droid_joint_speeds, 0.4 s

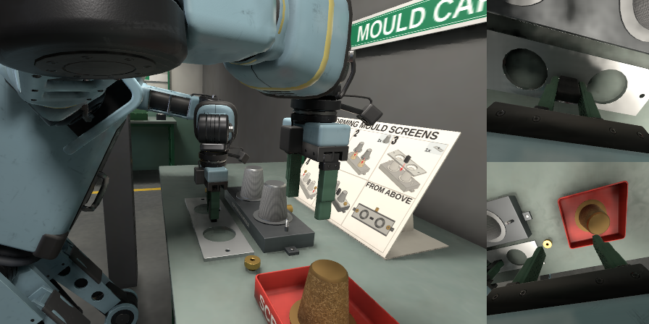R joints -27 105 58 118 99 -89 -139, 414 -392 167, 1 0 -100, -1 -100 0, 82. L joints 106 -3 -96 102 79 -87 106, 333 -98 34, 1 0 -100, -1 -100 0, 32. Torso joints 412. Base. Camera 187 -752 318, 31 92 -23, 95 -31 4

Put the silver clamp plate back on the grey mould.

[0.00, 0.00, 0.00, 0.00, 0.00, 0.00, 0.00, 0.26, 0.25, 0.00, 0.32, 0.07, 0.31, -0.24, 0.04, 1.00, 0.001, 0.000, 0.000, 0.000]
